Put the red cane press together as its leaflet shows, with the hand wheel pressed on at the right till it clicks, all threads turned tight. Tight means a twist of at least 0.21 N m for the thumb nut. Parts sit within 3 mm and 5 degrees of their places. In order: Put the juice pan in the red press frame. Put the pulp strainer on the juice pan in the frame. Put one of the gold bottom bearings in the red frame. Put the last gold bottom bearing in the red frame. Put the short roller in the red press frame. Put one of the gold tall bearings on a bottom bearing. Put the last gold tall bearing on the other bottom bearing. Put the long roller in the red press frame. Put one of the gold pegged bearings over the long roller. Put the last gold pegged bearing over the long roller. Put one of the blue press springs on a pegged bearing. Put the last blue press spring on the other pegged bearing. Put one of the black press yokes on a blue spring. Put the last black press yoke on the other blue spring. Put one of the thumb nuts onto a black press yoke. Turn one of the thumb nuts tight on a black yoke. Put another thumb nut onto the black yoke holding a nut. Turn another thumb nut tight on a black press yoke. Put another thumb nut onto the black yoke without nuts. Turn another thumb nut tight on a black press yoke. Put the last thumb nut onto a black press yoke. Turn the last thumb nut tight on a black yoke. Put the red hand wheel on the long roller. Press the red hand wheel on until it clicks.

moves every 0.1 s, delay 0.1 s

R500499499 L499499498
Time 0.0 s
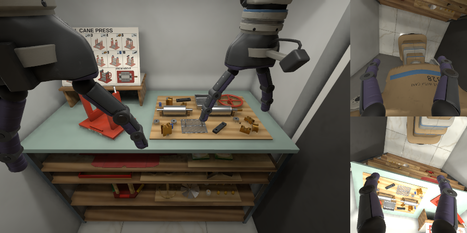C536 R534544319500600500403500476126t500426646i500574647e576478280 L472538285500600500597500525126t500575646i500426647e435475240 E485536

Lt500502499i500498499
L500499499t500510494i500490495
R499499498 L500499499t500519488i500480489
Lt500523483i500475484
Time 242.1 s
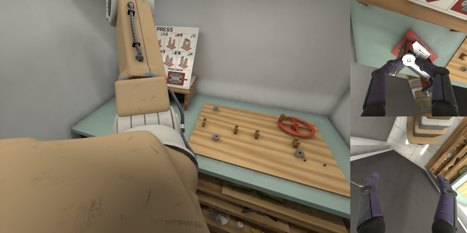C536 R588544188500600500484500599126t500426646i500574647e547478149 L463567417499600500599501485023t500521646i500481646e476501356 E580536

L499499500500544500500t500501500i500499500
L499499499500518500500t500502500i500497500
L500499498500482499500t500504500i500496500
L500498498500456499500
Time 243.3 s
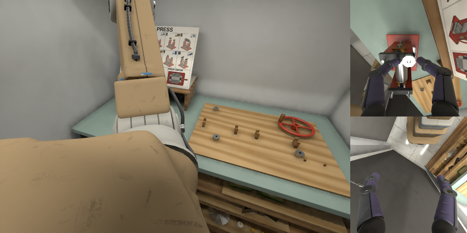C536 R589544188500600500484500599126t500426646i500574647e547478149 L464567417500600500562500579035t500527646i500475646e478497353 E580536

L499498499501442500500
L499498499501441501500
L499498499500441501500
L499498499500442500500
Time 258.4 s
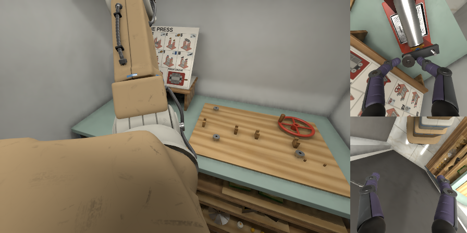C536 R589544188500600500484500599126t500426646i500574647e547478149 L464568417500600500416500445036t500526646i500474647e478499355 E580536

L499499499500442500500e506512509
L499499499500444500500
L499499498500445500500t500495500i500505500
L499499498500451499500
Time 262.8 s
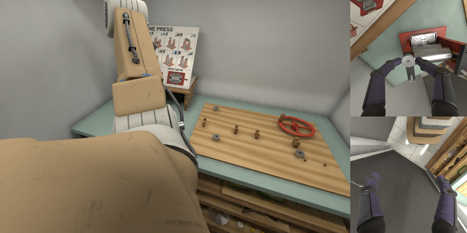C537 R589544188500600500484500599126t500426646i500574647e547478149 L464568417500600500568500426030t500524646i500477647e472506358 E580536

L499499499500443500500
L499499499500443500500
L499498499501442501500
L499498498501444501500
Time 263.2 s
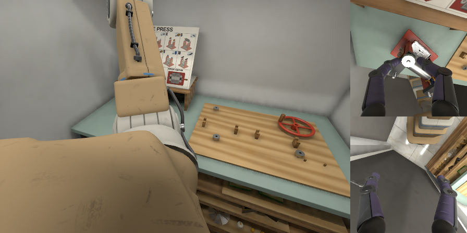C536 R589544188500600500484500599126t500426646i500574647e547478149 L464568417501600499600499503036t500526646i500474647e476500356 E580536

L500498497500444500500
L501498497500443500500i500503499
L499498499500442500500i500501500
L499499499500444500500t500496500i500505500
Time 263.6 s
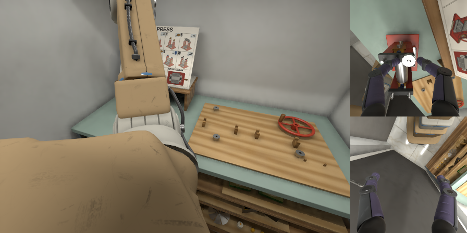C536 R589544188500600500484500599126t500426646i500574647e547478149 L464568417500600500563500578036t500526646i500474647e478496353 E580536

L499499499500452501500
L499498499500461501500t500496500i500505500
L500498499501477500500t500496500i500505500
Lt500501500i500505500
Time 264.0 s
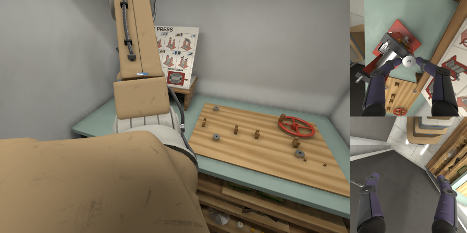C536 R588544188500600500484500599126t500426646i500574647e547478149 L464568417500600499495501600028t500523646i500478647e478495352 E580536

Lt500501500i500505500
Lt500497499i500504498
L499498499500504500500t500490497i500512495
L499498499500518500500t500481493i500525488
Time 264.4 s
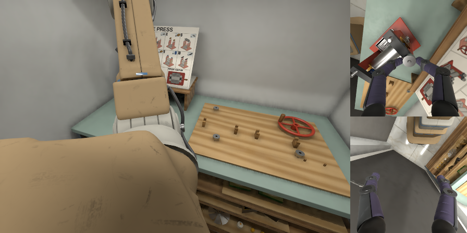C536 R588544188500600500484500599126t500426646i500574647e547478149 L464568417500600500488500599026t500523646i500481647e478495352 E580536

L499498499500533500500t500473488i500537479
L499498499500543500500t500473487i500539477
L499498499500545500500t500473487
L499498498500542500500i500539477
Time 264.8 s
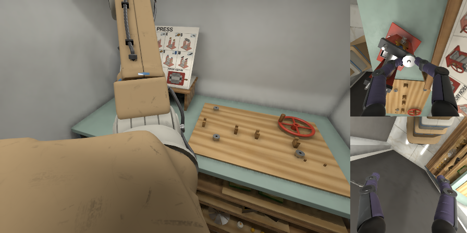C537 R588544188500600500484500599126t500426646i500574647e547478149 L464568417500600500530500595021t500520645i500482646e478496352 E580536

L499498498500535500500
L499498499500528500500
L499498499500521500500
L499498498500518499500
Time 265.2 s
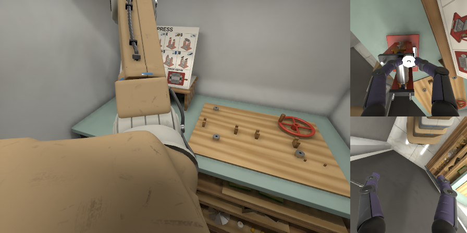C537 R589544188500600500484500599126t500426646i500574647e547478149 L464568417500600499573501569021t500519645i500482646e478497354 E580536

L499498499500518499500
L499498499500518500500
L500498498501518500500
L500498498501519500500
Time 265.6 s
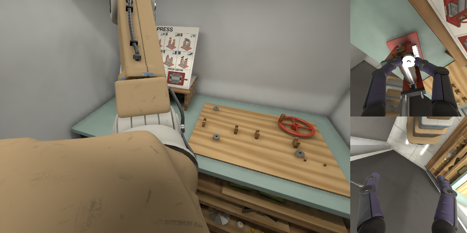C536 R589544188500600500484500599126t500426646i500574647e547478149 L464568417500600499589500546021t500519645i500482646e478498354 E580536

L499498499500519500500
L499498499500519500500
L500498499500518499500
L500498498500513499500e495507505
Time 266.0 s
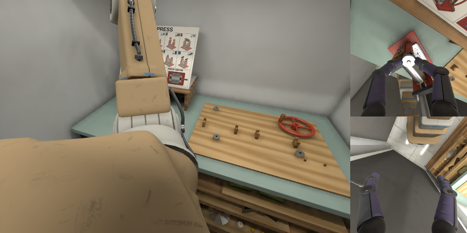C537 R589544188500600500484500599126t500426646i500574647e547478149 L464568417500600500598500519021t500519645i500482646e478499355 E580536

L500498498500509500500
L500498499500507500500
L500498499500507500500
L499498498500507500500
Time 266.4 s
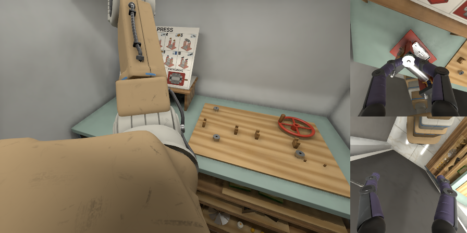C537 R589544188500600500484500599126t500426646i500574647e547478149 L464569417500600500600500501021t500519645i500482646e477501356 E580536

L499498499500498500500
hold
hold
hold
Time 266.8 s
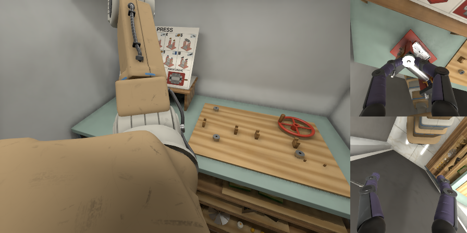C536 R589544188500600500484500599126t500426646i500574647e547478149 L464569417499600500600501501021t500519645i500482646e476501356 E580536

hold
Lt500482493i500527488
Lt500496499i500507498
Lt500502500i500499500
Lt500503500i500497500
Lt500506500i500493500
L500499498t500507500i500492500
Lt500505500
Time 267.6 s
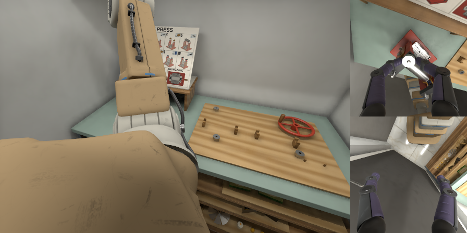C536 R589544188500600500484500599126t500426646i500574647e547478149 L464569417499600500600501501028t500523645i500478646e476501356 E580536

Li500497500
L499497498
L499491498
L500486499t500500501
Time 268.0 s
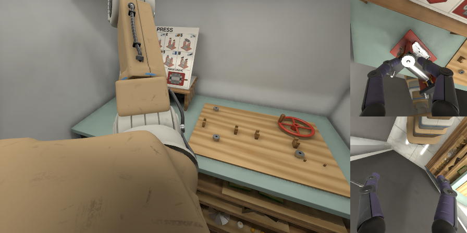C536 R589544188500600500484500599126t500426646i500574647e547478149 L464568417499600500600501501039t500528645i500472646e477501356 E580536

L502486499
L502488498
L501493498
L500497499
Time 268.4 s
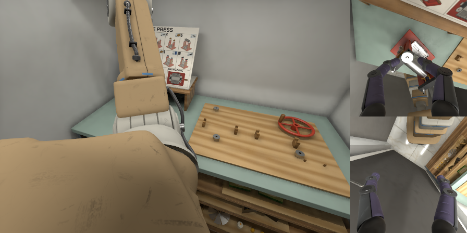C536 R589544188500600500484500599126t500426646i500574647e547478149 L465563417499600500600501501039t500528646i500472646e475500355 E580536

hold
hold
B502500500
B509502500
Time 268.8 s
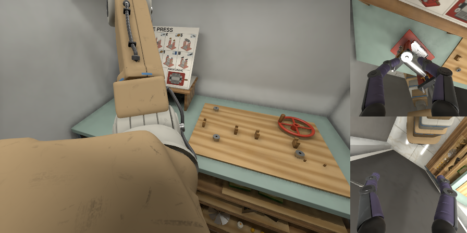C536 R589544188500600500484500599126t500426646i500574647e547478149 L465563417499600500600501501039t500528646i500472646e475500355 E580536

B520504500
B529506499
B533507499
B530507499
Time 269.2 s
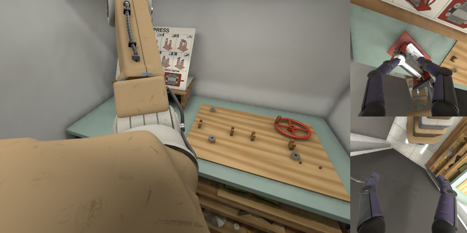C536 R589544188501600500484500599126t500426646i500574647e550478150 L465563417500600500600500501039t500528646i500472646e479500356 E580536

B523505499
hold
hold
hold
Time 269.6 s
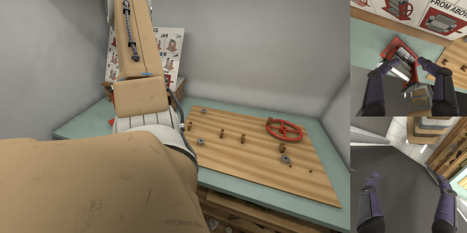C537 R588544188500600500484500599126t500426646i500574647e545478148 L464563417499600500600501501039t500528646i500472646e474499354 E580536

hold
hold
hold
hold
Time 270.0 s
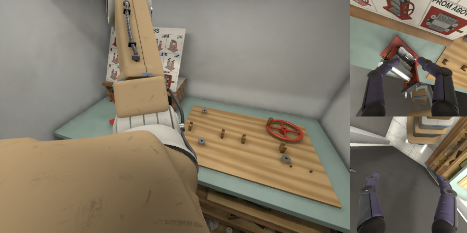C536 R589544188500600500484500599126t500426646i500574647e547478149 L465563417500600500600500501039t500528646i500472646e476500355 E580536

hold
L509493499500493500500t500502500i500498500
L521488499500485500500
L533490499500477500500
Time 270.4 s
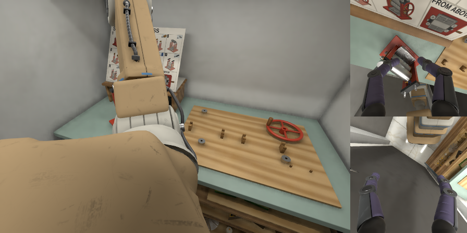C536 R589544188500600500484500599126t500426646i500574647e547478149 L465563417500600500600500502039t500528646i500472646e476499355 E580536

L542495499501471500500
L547500499501468500500
L547503499500469499500
L546506500500468499500
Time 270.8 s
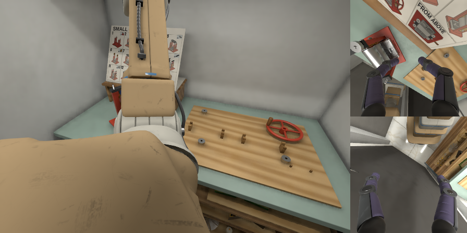C536 R589544188500600500484500599126t500426646i500574647e547478149 L484560417499600500590501544043t500530646i500470647e487494353 E580536

L545510500501468499500
L544516499501468499500
L542520499501468499500
L540522500501468499500
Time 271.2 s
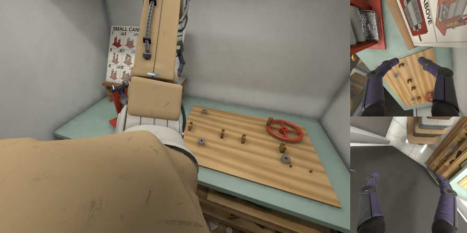C536 R588544188500600500484500599126t500426646i500574647e547478149 L504566418499600500559501581043t500530646i500470647e497494352 E580536

L539525500500468499500
L537527499500468499500
L536528499501468499500
L536528499501469499500
